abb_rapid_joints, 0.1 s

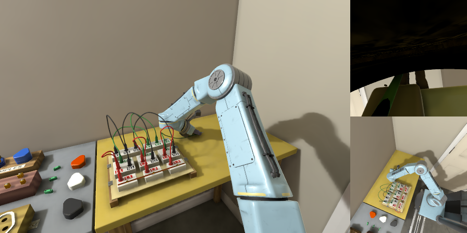R joints 25 47 37 96 -115 100 -74, 610 -175 14, 3 -82 -57, 100 4 0, 11. Torso joints 349. Camera 0 198 426, 84 -35 -41, -39 -92 -4
MoveAbsJ [25.3,47.3,36.5,96.1,-115.2,100.1,-74.5], vmax, fine, tool0;
g_MoveTo 10.5;
Set_torso [349.0];

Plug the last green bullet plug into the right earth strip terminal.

MoveAbsJ [25.4,47.4,36.6,96.2,-114.9,100.0,-74.6], vmax, fine, tool0;
g_MoveTo 0.0;
